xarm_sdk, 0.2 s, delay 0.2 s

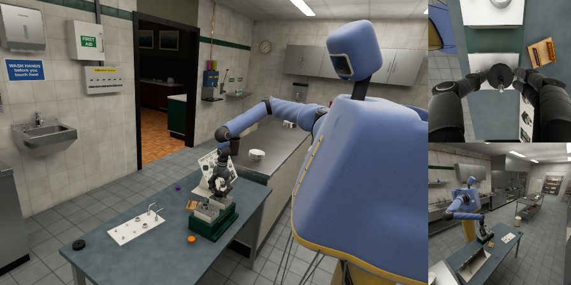R 562 -353 168, 0 0 -100, 95 -30 0, 54, tips 0 -38 176, 15 38 178, -15 39 178. Base. Camera 250 842 921, 28 -90 -34, -94 -32 8
arm.set_servo_cartesian([561.6, -352.8, 167.9, 180.0, 0.2, 72.6])
arm.set_gripper_position(301)
arm.move_thumb(0.0, -37.6, 176.0)
arm.move_index(15.2, 38.5, 178.0)
arm.move_middle(-15.2, 39.1, 178.0)
base.move(0.0, 0.0, 0.0)

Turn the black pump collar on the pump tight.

arm.set_servo_cartesian([560.8, -352.8, 171.3, 180.1, 0.1, 83.5])
arm.set_gripper_position(331)
arm.move_thumb(0.0, -42.3, 175.9)
arm.move_index(15.2, 38.1, 178.0)
arm.move_middle(-15.2, 39.5, 178.0)
